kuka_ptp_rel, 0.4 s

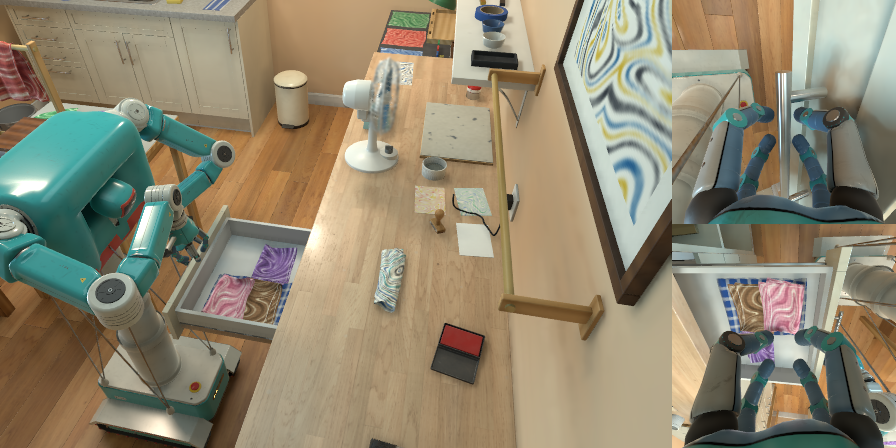R joints 77 31 -65 119 77 -94 -34, 344 -37 1038, 12 9 -99, -70 71 -2, 34, tips 0 -24 123, 24 0 123, 0 24 123, -24 0 123. L joints 41 35 -103 130 11 -93 -22, 210 149 786, 36 1 -93, 66 70 26, 32, tips 0 23 123, 23 0 123, 0 -22 123, -23 0 123. Torso joints 522. Base. Camera 925 -847 2011, -15 71 -69, 98 21 -1

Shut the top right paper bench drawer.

R: GRIP(33.9)
L: PTP_REL {A1 -0.13, A2 -0.22, A3 -0.06, A4 -0.27, A5 -0.29, A6 -0.22, A7 0.15}
L: GRIP(23.0)
L: SET_thumb({thumb_x 0.0, thumb_y -5.2, thumb_z -0.1})
L: SET_index({index_x -5.3, index_y 0.0, index_z -0.1})
L: SET_middle({middle_x 0.0, middle_y 4.1, middle_z 0.0})
L: SET_ring({ring_x 4.1, ring_y 0.0, ring_z 0.0})
